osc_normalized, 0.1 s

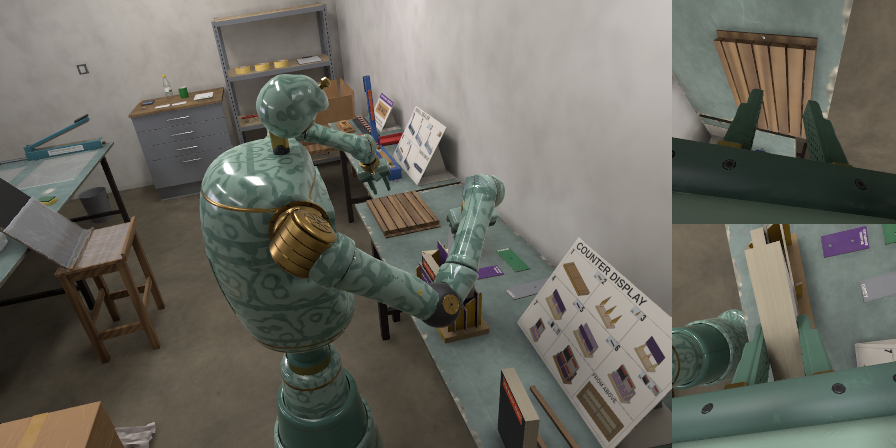R 467 12 269, 0 51 -86, 100 0 0, 26. L 374 523 208, 30 25 -92, -93 26 -24, 40. Base. Camera 25 -987 933, 9 87 -48, 98 -18 -13

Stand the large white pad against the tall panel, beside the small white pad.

[0.003, 0.000, -0.013, 0.000, 0.000, 0.000, 1.00, 0.000, 0.000, 0.000, 0.000, 0.000, 0.000, 0.27, 0.000, 0.000, 0.000]
